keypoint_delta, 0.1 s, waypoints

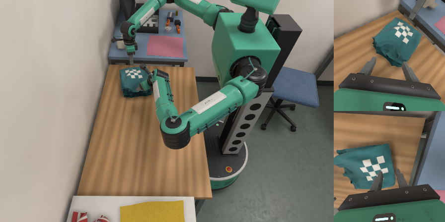R -182 877 1156, 1 100 -6, -26 6 96, 38. L -83 873 926, -41 76 51, 74 -5 67, 76. Base. Camera 999, 4 76 65, 100 -5 0

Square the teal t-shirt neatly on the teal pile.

R499498495502497493502500493 L504496512494507492503508482 B500500500
